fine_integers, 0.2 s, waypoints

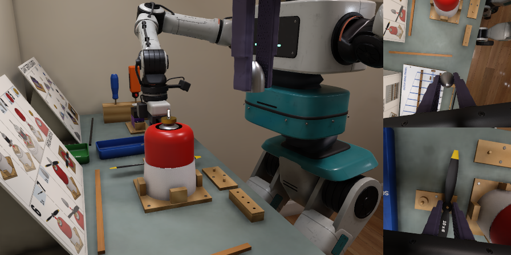R 431 -84 31, 0 0 -100, 15 99 0, 23. L 442 318 297, 0 0 -100, -99 -17 0, 31. Base. Camera 723 672 360, -45 -85 -28, -89 46 0
43101,-8426,3099,-2290,-31306,30,2283,44183,31845,29656,24026,-20234,-38,3080,0,0,0

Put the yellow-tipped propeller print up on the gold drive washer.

43102,-8426,3612,-2286,-31308,35,3,44178,31840,29676,24027,-20236,-38,0,0,-1,0
